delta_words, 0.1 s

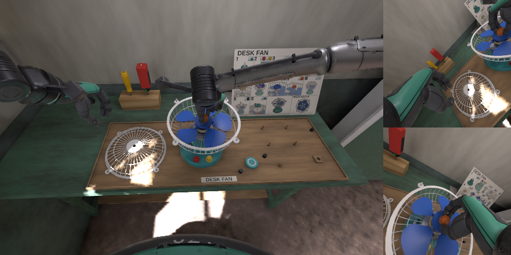R 40 396 381, 0 100 0, 29 0 96, 21, tips 16 29 124, 24 64 125, 6 65 125, -9 41 58, -21 40 53. L -253 338 323, 0 100 0, -22 0 -98, 23, tips 15 -28 124, 24 -66 125, 7 -65 126, -10 -40 66, -21 -39 60. Base. Head 0 49. Camera 1428, 0 77 64, 100 0 0

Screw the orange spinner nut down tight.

R up 2 away 1 cw 30 close 15t501511497i499495499m500496499r500500500l500501499 L right 0 close 1t500500500m500500500r500499500l500500499 B500500500
